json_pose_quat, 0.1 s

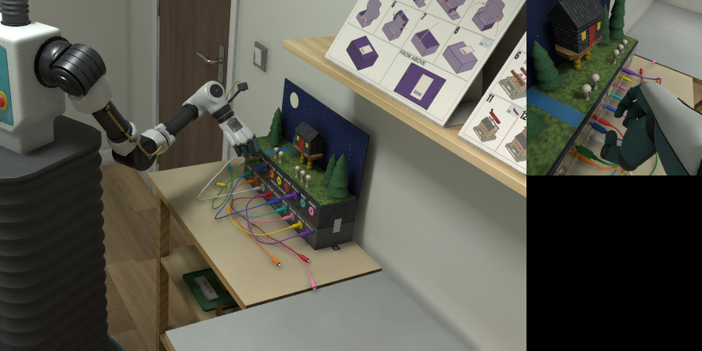R 529 -375 161, 40 -18 -90, -42 -91 0, 11, tips 18 28 106, 18 65 108, 7 43 74, -10 40 66, -21 39 60. Base. Camera -1055 -1291 1067, 77 42 -47, 52 -85 8
{"arm": {"position": [0.529, -0.375, 0.161], "rotation": [0.045, 0.952, -0.209, 0.218], "gripper": 0.011, "thumb": [0.018, 0.028, 0.106], "index": [0.018, 0.065, 0.108], "middle": [0.007, 0.043, 0.074], "ring": [-0.010, 0.040, 0.066], "little": [-0.021, 0.039, 0.060]}, "base": [0.000, 0.000, 0.000]}

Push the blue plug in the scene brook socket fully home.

{"arm": {"position": [0.533, -0.380, 0.141], "rotation": [0.054, 0.944, -0.237, 0.222], "little": [-0.021, 0.040, 0.060]}, "base": [0.000, 0.000, 0.001]}
